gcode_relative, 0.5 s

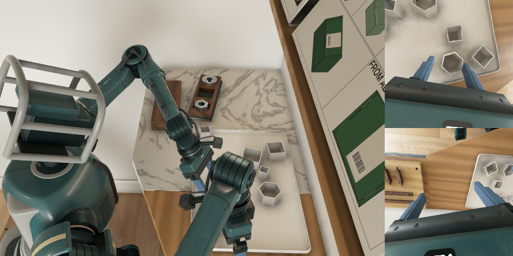R 370 -301 247, 0 0 -100, 0 100 0, 110. L 436 0 75, 37 -33 -87, -65 -76 1, 65. Base. Camera 162 -763 986, 21 73 -65, 96 -27 0

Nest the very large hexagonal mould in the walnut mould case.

T2 G91 G1 X-3.3 Y-9.8 Z-17.7 A0.4 B0.0 C-1.1 S64.7
